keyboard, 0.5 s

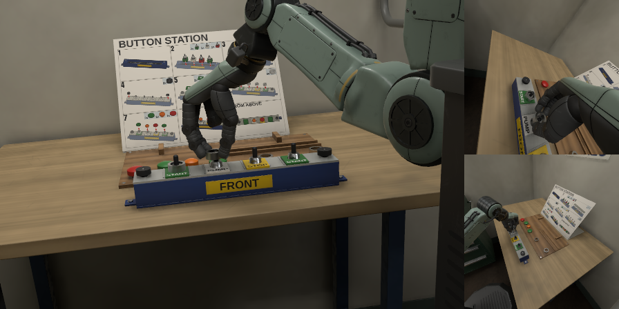R -51 251 867, 0 100 0, -84 0 55, 23, tips 19 35 148, 31 76 150, 8 79 150, -13 52 67. Base. Camera 331, -2 29 96, 100 7 0

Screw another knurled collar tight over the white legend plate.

> d2 f8 s1 x15
